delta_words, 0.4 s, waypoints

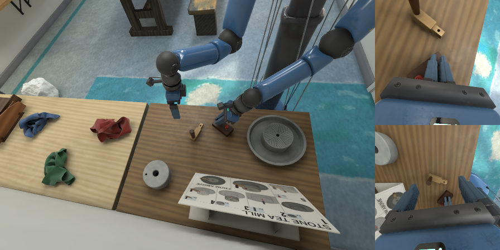R -139 611 426, -6 100 -6, 3 6 100, 94. L 34 778 432, -59 81 3, 5 -1 100, 9. Base. Camera 830, -14 87 47, 99 16 0

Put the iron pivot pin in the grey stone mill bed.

R right 0 L right 4 up 34 near 3 tipaway 0 close 9
